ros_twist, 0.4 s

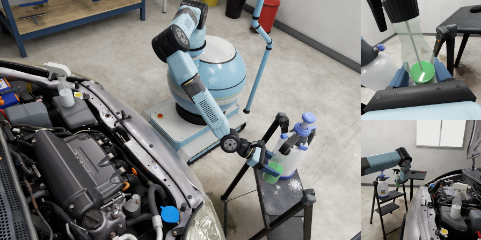R 392 817 762, -49 81 -31, 86 51 -1, 61. Camera 1193 1031 1721, -49 -49 -72, -76 64 9

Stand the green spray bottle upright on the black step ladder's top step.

twist: {linear: {x: -0.078, y: 0.090, z: -0.171}, angular: {x: 0.00, y: 0.00, z: -0.12}}
gripper: {position: 0.052}
